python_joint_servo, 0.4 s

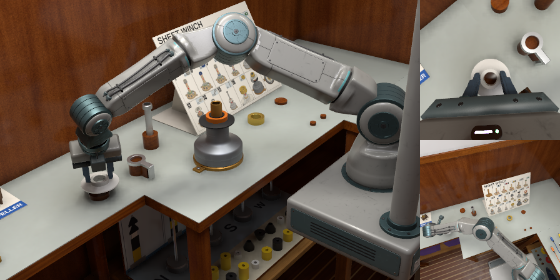R joints -27 60 45 67 -65 76 -68, 555 445 57, 35 -22 -91, -54 -84 0, 42. Torso joints 492. Base. Camera -462 1132 806, 60 -64 -49, -74 -67 -4
arm.servo_j([-0.479, 1.039, 0.787, 1.177, -1.140, 1.326, -1.183])
arm.gripper.move(0.042)
torso.move(0.492)
base.move(0.000, 0.000, 0.000)

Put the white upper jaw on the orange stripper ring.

arm.servo_j([-0.299, 0.837, 0.873, 1.463, -1.094, 1.301, -1.147])
arm.gripper.move(0.033)
torso.move(0.493)
